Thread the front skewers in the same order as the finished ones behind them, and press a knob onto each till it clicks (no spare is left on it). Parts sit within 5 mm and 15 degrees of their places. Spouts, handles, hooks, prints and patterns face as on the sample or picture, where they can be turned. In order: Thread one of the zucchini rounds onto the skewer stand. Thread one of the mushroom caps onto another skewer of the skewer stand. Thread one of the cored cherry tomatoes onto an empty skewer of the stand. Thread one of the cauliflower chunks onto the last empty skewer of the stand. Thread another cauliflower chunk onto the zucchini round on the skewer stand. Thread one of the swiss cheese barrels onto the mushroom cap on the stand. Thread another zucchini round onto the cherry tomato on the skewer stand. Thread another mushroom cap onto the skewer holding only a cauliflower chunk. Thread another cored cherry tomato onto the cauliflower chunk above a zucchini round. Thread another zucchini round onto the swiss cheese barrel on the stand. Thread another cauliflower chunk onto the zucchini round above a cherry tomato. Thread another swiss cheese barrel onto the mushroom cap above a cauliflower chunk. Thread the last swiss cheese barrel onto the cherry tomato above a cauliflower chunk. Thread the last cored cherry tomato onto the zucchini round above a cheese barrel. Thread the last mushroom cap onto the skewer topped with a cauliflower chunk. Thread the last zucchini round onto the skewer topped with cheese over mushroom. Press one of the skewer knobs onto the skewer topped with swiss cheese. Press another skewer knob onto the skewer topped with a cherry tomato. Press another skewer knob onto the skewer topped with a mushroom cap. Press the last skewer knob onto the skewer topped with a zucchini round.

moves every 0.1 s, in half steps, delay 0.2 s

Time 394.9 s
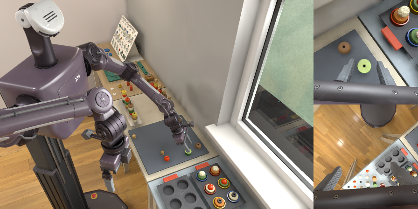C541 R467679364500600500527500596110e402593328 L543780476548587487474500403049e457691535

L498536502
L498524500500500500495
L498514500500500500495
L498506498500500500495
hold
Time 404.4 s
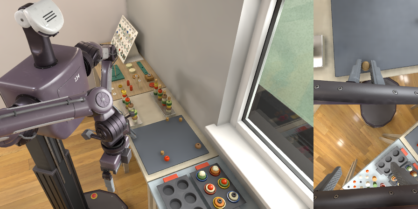C541 R467679364500600500527500596110e402593328 L464790507549587510519500402019e428676557

L489428533500498500500
L488414541500496500500
L484412550500496500500
L484416557502496498500
L481424565502494498500
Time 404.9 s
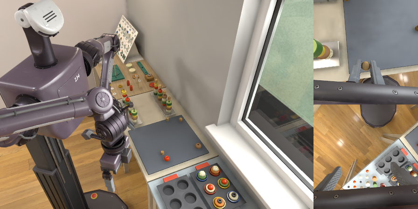C541 R467679364500600500527500596110e402593328 L462775514549587510520500402019e434660562

L478436576500494500500
L476454587500494500500
L473472594500494500500
L472490598500492498500
L472500600502492498500
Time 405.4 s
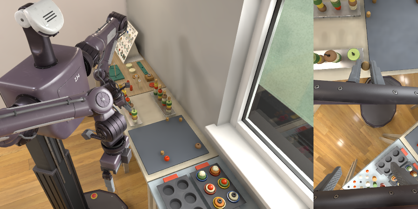C541 R467679364500600500527500596110e402593328 L457756533548587512525500403019e446633560

L470504600502492500500
L470506600500492500500
L472504598500494500500
L472502596502494500500
L472500598502492500500
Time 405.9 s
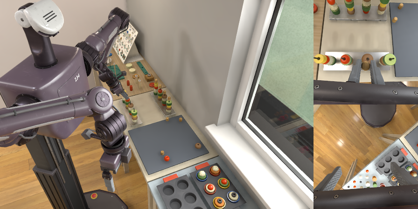C541 R467679364500600500527500596110e402593328 L449756564548587516533499405019e448630559

L472498596500492500500
L476498579500494502500
L482500557502496502500
L490498529
L495498505
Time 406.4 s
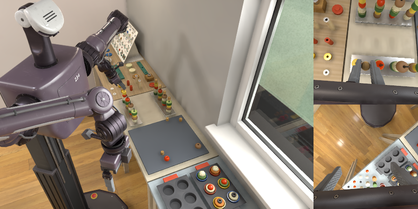C541 R467679364500600500527500596110e402593328 L443757587546587518538499407019e446633560

hold
hold
hold
hold
L500508500
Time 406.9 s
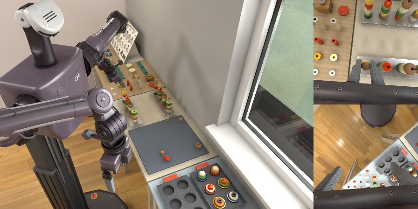C541 R467679364500600500527500596110e402593328 L442757591546587520539500408019e446634561

L502518502
L500520500
L498518498
L496516499
L497516497
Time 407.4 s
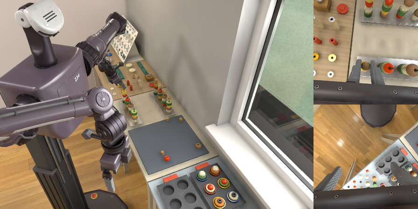C541 R467679364500600500527500596110e402593328 L443761592546587520539500408019e444636561

L499514496
L499518496
L500518498
L499518496
L499518496496498501500
